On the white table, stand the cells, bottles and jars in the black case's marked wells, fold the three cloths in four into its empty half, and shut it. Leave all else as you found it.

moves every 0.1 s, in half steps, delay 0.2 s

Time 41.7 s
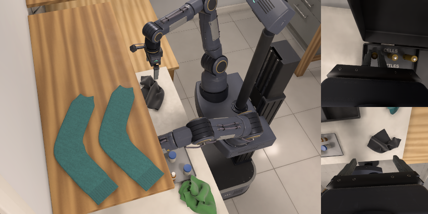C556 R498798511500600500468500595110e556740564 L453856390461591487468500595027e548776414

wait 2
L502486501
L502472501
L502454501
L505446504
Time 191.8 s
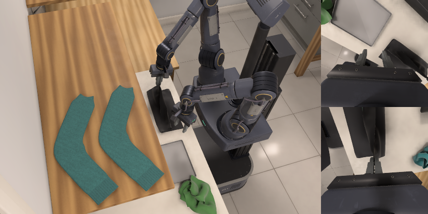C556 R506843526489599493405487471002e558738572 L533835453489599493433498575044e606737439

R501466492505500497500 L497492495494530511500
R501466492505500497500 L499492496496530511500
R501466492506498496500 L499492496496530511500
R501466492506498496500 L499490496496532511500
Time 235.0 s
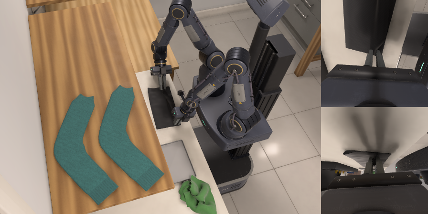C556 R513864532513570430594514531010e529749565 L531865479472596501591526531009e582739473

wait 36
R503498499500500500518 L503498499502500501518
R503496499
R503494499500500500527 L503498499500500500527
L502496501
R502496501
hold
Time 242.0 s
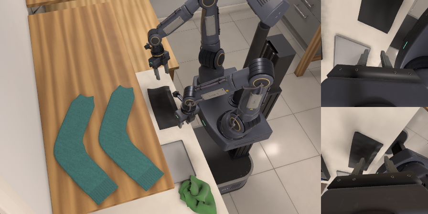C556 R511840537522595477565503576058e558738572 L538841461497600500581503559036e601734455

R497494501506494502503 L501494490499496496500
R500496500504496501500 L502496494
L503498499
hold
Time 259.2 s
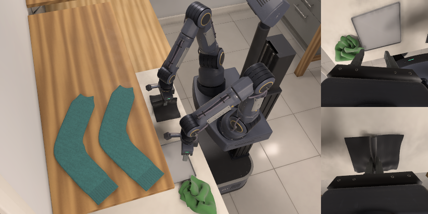C556 R515857505500600500470500595006e550739545 L538832419500600500503500600060e599735450

R483450494
R479450493
R479450493
R481454494
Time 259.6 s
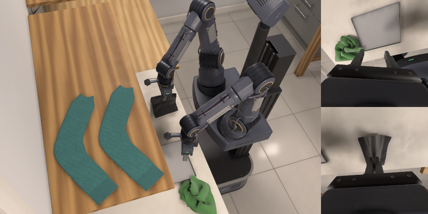C556 R512846504500600500470500595006e552737550 L538832419500600500503500600060e599735450

R483460494
R485466495
R489472496
R492478499
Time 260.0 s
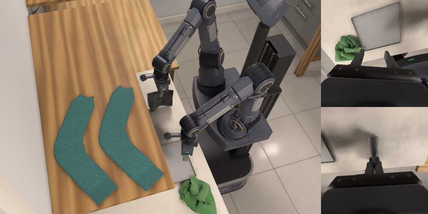C556 R508836503500600500470500595006e553737552 L538832419500600500503500600060e599735450

R494484500
R498492499
hold
R502498501
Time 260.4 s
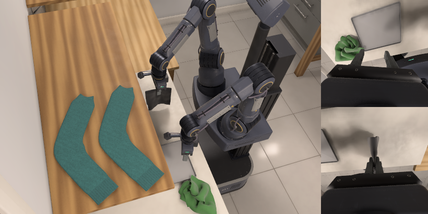C556 R506832502500600500470500595006e553737553 L538832419500600500503500600060e599735450

hold
hold
hold
hold
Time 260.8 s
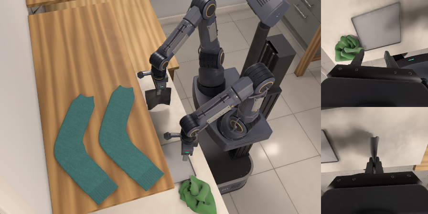C556 R506832502500600500470500595006e553737553 L538832419500600500503500600060e599735450

hold
hold
hold
hold
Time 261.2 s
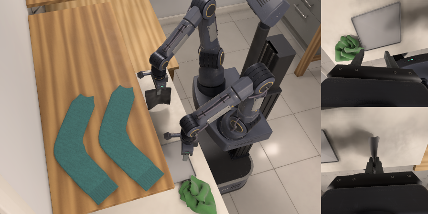C556 R506832502500600500470500595006e553737553 L538832419500600500503500600060e599735450

hold
hold
hold
hold
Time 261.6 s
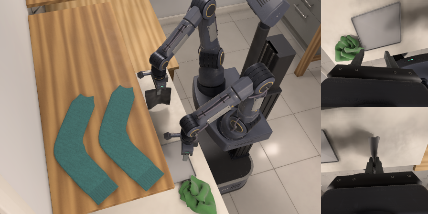C556 R506832502500600500470500595006e553737553 L538832419500600500503500600060e599735450

hold
hold
hold
hold
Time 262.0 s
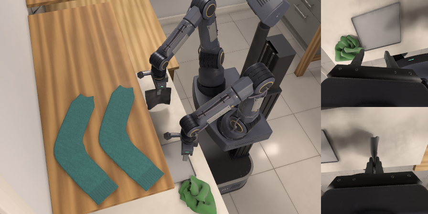C556 R506832502500600500470500595006e553737553 L538832419500600500503500600060e599735450

hold
hold
R499498497499498502500
R494498494501494504500
R489496490501488504500
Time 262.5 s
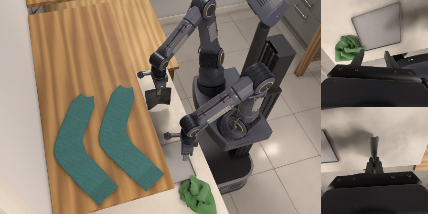C556 R506832502500600500470500595006e553737553 L538832419500600500503500600060e599735450

R485496489501484504500
R482496485502480507500
R477494480501478509500
R472492476501474511500
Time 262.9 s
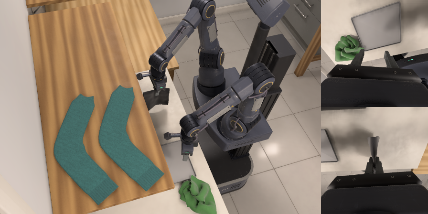C556 R503832500497600500461498592006e552738550 L538832419500600500503500600060e599735450

R469492473500470513500
R469492473502468513500
R467492472502468511500
R467490472501468511500
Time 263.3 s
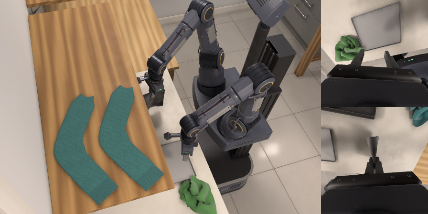C556 R496830494489599500443494582006e550739547 L538832419500600500503500600060e599735450

R468490470500468513500
R467490472502468513500
R468492470502468513500
R468492470500468513500
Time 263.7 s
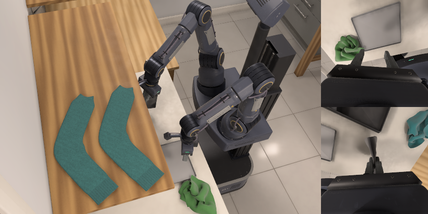C556 R489829488480598497426487565006e547740543 L538832419500600500503500600060e599735450

R468490470500470513500
R468492470502470511500
R466494470502470511500
R462496464504470514500
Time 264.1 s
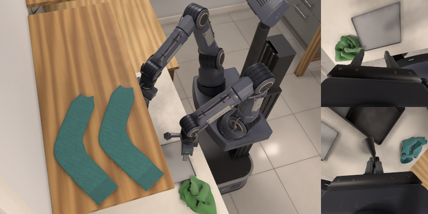C556 R481827481473596493414479546006e544742540 L538832419500600500503500600060e599735450

R456498462508470515500
R455500459509470516500
R453500459509470516500
R455500459509472516500
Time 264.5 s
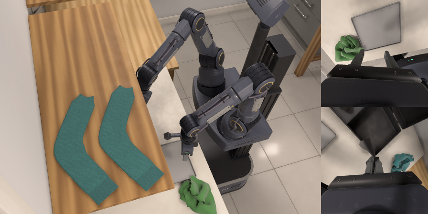C556 R472827473465593490408469524006e539745534 L538832419500600500503500600060e599735450

R453500459509472518500
R453500457507472517500
R455500459508472515500
R455500459509472516500
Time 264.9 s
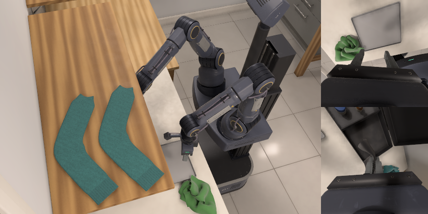C556 R461827463457589489410457501006e534751527 L538832419500600500503500600060e599735450

R453500457509472516500
R453506463506476513500
R449512468504480512500
R448522474502488507500
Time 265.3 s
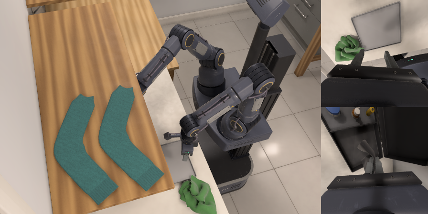C556 R451828454450585485417448480006e528758520 L538832419500600500503500600060e599735450

R446532478
R453536484
R463532490
R479530495
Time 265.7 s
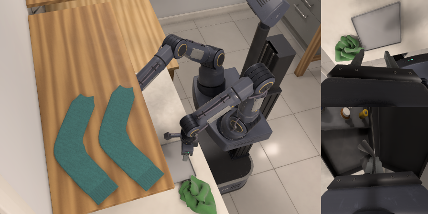C556 R440834448449584483420446473006e520769515 L538832419500600500503500600060e599735450

R490528499
R496524501
R497518501
hold
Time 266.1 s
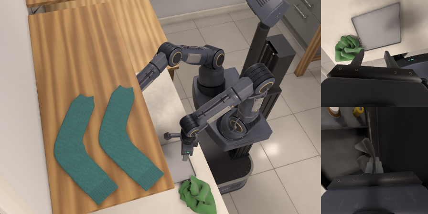C556 R435841447448584483421446473006e518774513 L538832419500600500503500600060e599735449

hold
R503498503
hold
hold
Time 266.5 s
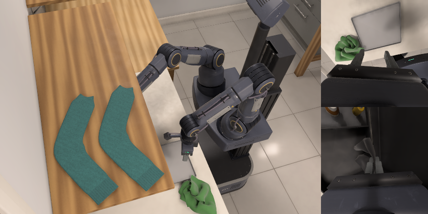C556 R435842446448584483421445473006e517774512 L538832419500600500503500600060e599735449

R504500501
R508504503
R513508506
R516508508
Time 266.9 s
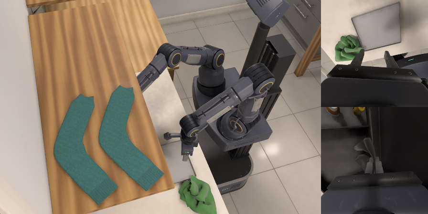C556 R435843447448584483421445473006e518774513 L538832419500600500503500600060e599735450

R520512509
R523514508
R525516508
R523514508
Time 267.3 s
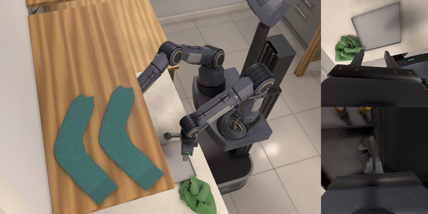C556 R439846448448584483421445473006e520771513 L538832419500600500503500600060e599735450

R522514510
R521514511
R520514509
R519512506
